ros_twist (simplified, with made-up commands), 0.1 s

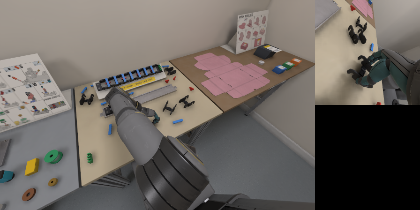R 280 31 888, 0 1 -100, -43 -90 -1, 51, tips 13 6 105, 17 69 105, 4 70 105. Base. Head -27 52. Camera 6 124 1375, 55 -29 -78, -46 -89 0

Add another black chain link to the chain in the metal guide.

twist: {linear: {x: 0.049, y: 0.007, z: 0.065}, angular: {x: -0.01, y: 0.01, z: 0.58}}
gripper: {position: 0.036}
thumb: {thumb_x: 0.000, thumb_y: 0.000, thumb_z: 0.000}
index: {index_x: 0.000, index_y: 0.000, index_z: 0.000}
middle: {middle_x: 0.000, middle_y: 0.000, middle_z: 0.000}
cmd_vel: {linear: {x: 0.000, y: 0.000}, angular: {z: 0.00}}
head: {pan: 0.00, tilt: 0.00}
